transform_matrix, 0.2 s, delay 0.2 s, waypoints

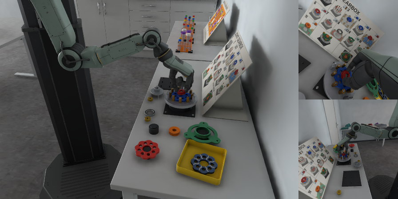R 242 515 97, 2 0 -100, 42 91 1, 10, tips 20 36 149, 21 79 150, 8 53 85, -14 49 76. Base. Camera 1046 167 603, -81 20 -54, 25 97 -2
matrix: -0.907 0.420 0.017 0.242 0.420 0.908 -0.001 0.515 -0.016 0.006 -1.000 0.097; gripper: 0.010; thumb: 0.020 0.036 0.149; index: 0.021 0.079 0.150; middle: 0.008 0.053 0.085; ring: -0.014 0.049 0.076
base: 0.000 0.000 0.000

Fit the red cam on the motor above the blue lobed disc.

matrix: -0.972 0.236 0.015 0.242 0.236 0.972 0.002 0.515 -0.014 0.006 -1.000 0.095; gripper: 0.008; thumb: 0.020 0.037 0.149; index: 0.021 0.077 0.149; middle: 0.008 0.053 0.086; ring: -0.013 0.049 0.077
